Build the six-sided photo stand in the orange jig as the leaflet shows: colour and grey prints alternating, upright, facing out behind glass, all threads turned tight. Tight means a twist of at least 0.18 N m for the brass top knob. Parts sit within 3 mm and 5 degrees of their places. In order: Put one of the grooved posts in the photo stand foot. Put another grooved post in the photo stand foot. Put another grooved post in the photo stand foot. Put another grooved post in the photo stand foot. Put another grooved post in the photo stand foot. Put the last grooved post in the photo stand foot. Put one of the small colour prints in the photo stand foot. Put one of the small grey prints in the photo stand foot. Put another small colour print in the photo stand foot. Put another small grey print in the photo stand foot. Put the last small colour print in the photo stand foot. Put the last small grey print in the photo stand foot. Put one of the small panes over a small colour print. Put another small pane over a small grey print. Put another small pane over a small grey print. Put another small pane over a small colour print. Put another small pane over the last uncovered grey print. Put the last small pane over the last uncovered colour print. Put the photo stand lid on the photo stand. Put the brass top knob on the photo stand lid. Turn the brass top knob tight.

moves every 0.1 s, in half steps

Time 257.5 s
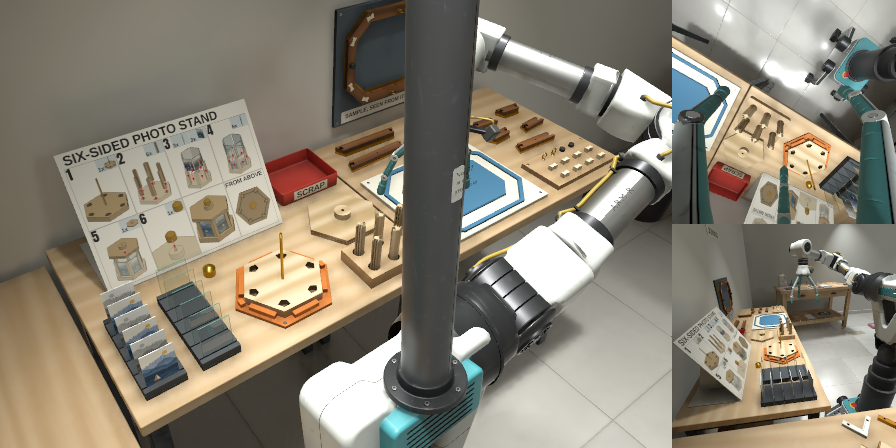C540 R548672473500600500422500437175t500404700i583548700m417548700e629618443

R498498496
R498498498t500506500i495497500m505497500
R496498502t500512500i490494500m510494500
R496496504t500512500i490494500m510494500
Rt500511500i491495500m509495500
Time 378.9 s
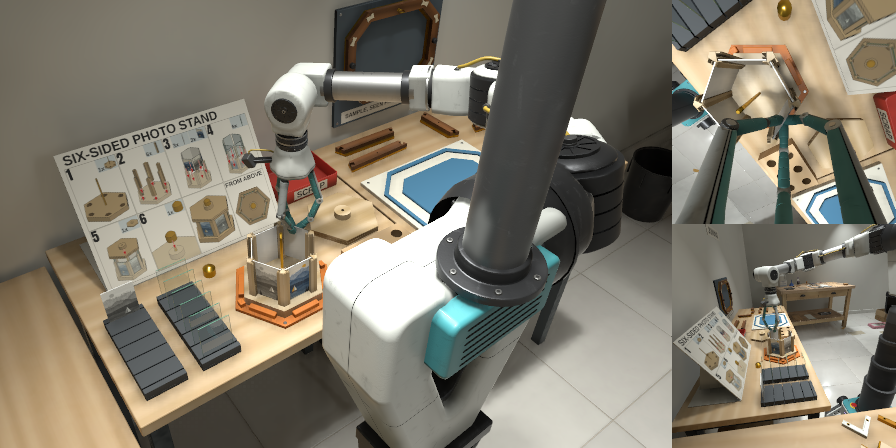C540 R483704489501600500540499592000t500493699i504502699m495502699e569617473

hold
hold
R500498498
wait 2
Rt500514495i490489494m511489494
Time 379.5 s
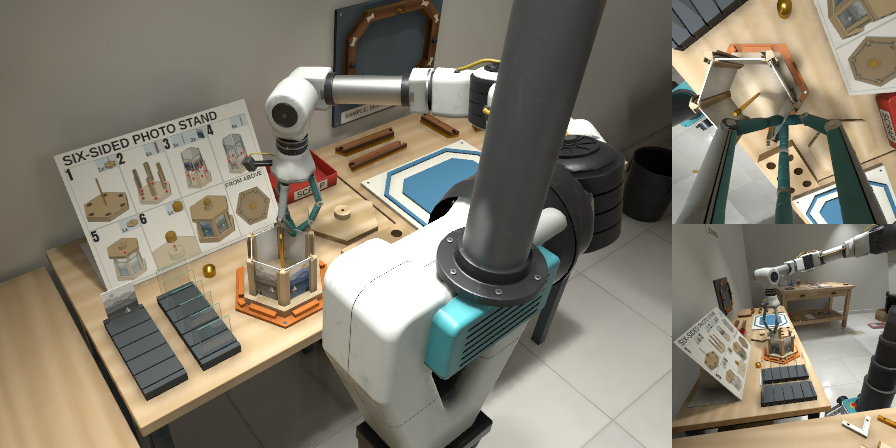C540 R483705489501600500540499592000t500493699i504502699m495502699e569618473

Rt500505498i497496498m504496498
R500496496t500499500i501500500m499500500
Rt500499500i501500500m499501500
Rt500499500i502501500m498501500
R500496498t500498500i502501500m498501500
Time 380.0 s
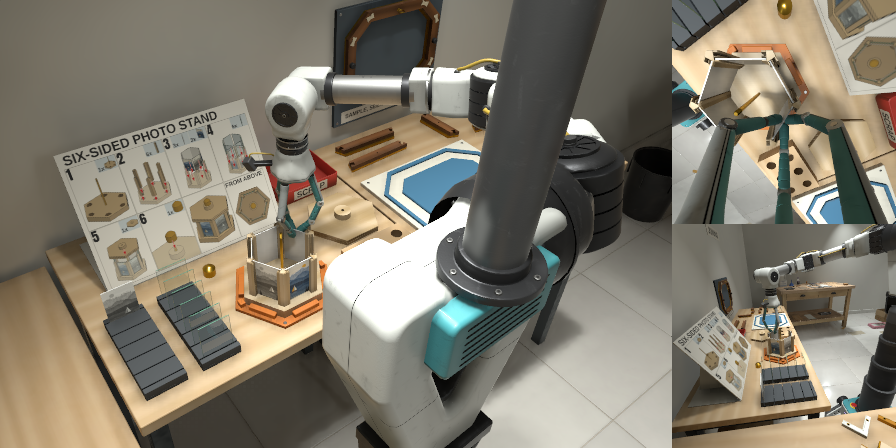C540 R483705489501600500540499592004t500491700i506504699m493504699e569618473

Rt500496500i505502500m495502500
Rt500496500i505502500
Rm497502500
hold
hold
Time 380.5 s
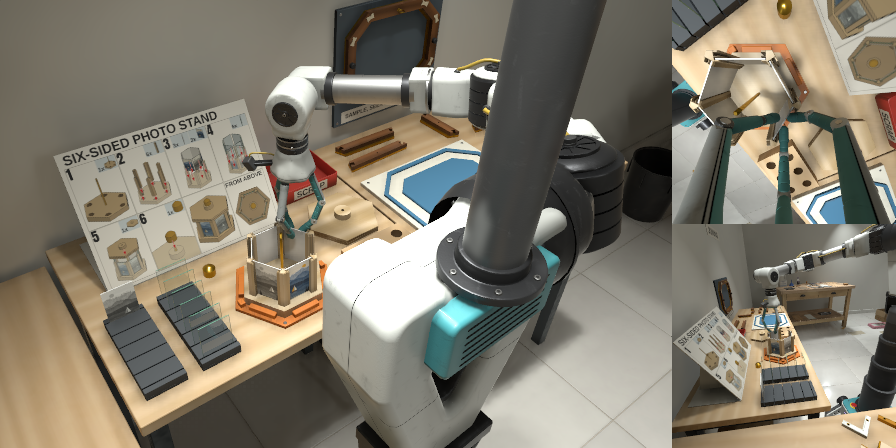C540 R483705489501600500540499592014t500486700i512506699m489507699e569618473

hold
R500496496
hold
R500492496
R500482498
R498466496
R492444494
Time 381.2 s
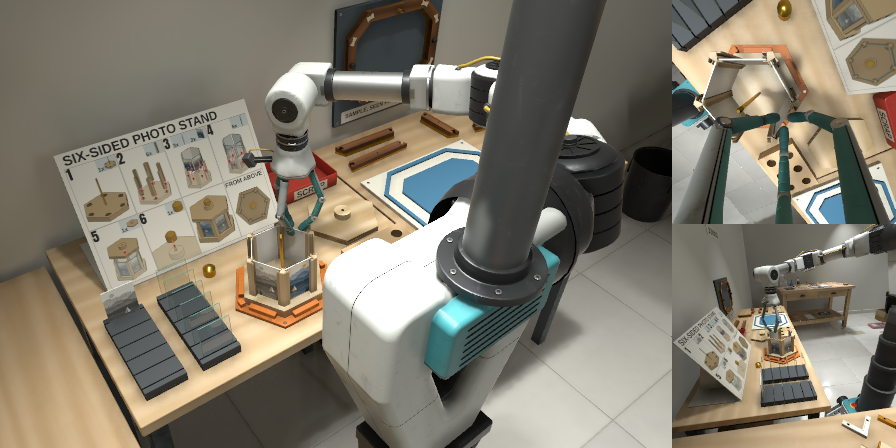C540 R483702489501600500540499592014t500486700i512506699m489507699e569617473

R475426485
R434432465
R389450443
R354480425498500498500
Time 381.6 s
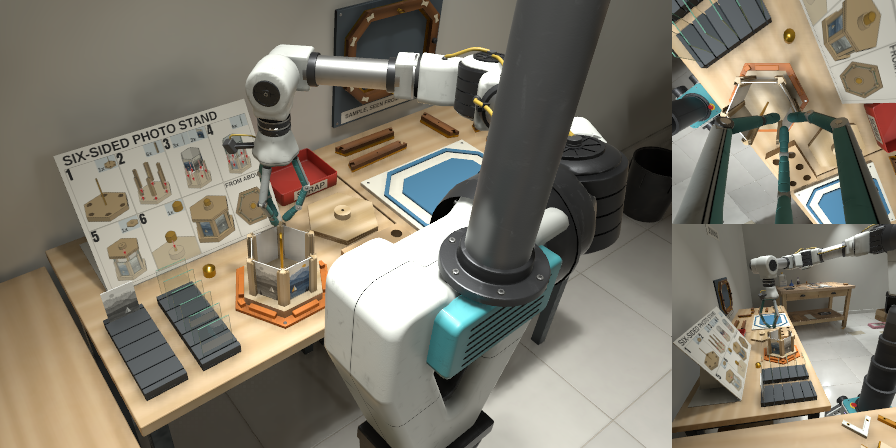C540 R473692484500600500540500592014t500486700i512506699m489507699e563614474

R336498417
R334512413
R334516411
R334518411500500500500
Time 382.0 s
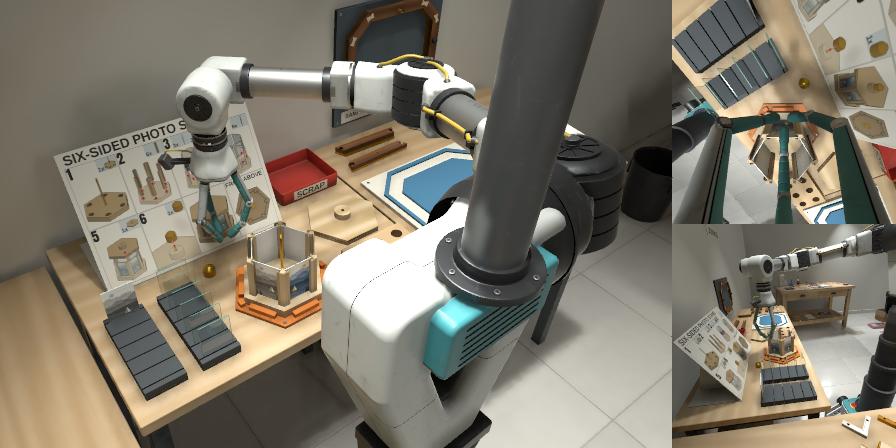C540 R446694471502600499540500591014t500486700i512506699m489507699e537615469

R334518413
R332518414
R336518415500498502500
R348520419
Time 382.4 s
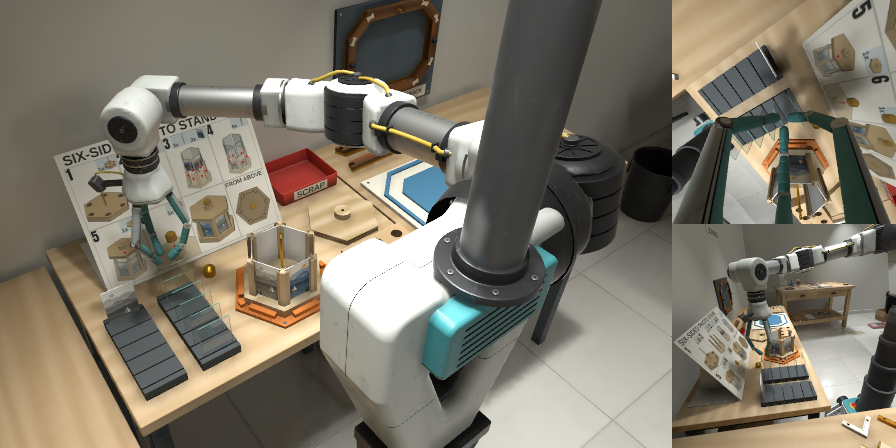C540 R423697460502600498540501592014t500486700i512506699m489507699e510616456

R365520428500500502500
R395524445500500502500
R428526459
R461520478
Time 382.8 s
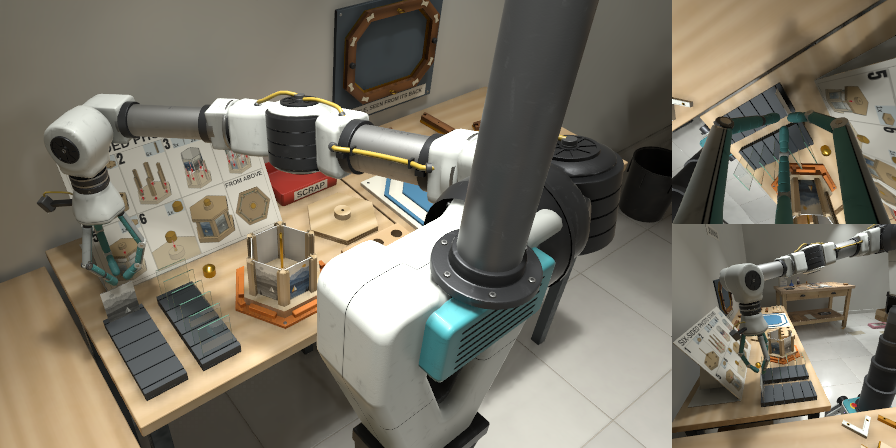C540 R403702450502600498540501592014t500486700i512506699m489507699e490616438

R483512489
hold
hold
hold
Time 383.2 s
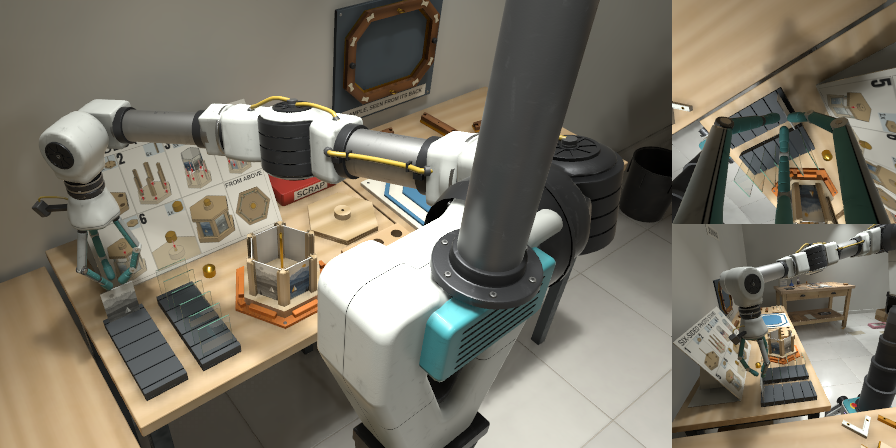C540 R401703449502600498540501592014t500486700i512506699m489507699e488616435

hold
hold
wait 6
R504512496
R504528496
